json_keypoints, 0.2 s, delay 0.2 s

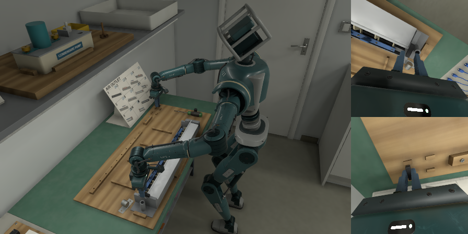R 593 -82 867, 1 0 -100, 0 100 0, 11. L 308 656 927, 0 0 -100, -22 98 0, 25. Base. Camera -116 1262 1828, 32 -75 -58, -93 -37 -3
{"right": {"points": [591.7, -81.9, 986.9, 592.8, -97.1, 866.9, 592.9, -66.3, 866.9]}, "left": {"points": [307.8, 656.2, 1047.2, 303.1, 677.8, 927.1, 312.8, 633.7, 927.2]}, "base": [0.0, 0.0, 0.000]}

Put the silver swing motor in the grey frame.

{"right": {"points": [564.2, -67.5, 1047.3, 565.2, -77.3, 927.3, 565.2, -57.3, 927.3]}, "left": {"points": [331.9, 666.9, 1051.7, 303.7, 684.3, 931.7, 360.1, 648.8, 931.8]}, "base": [0.1, -0.2, 0.000]}
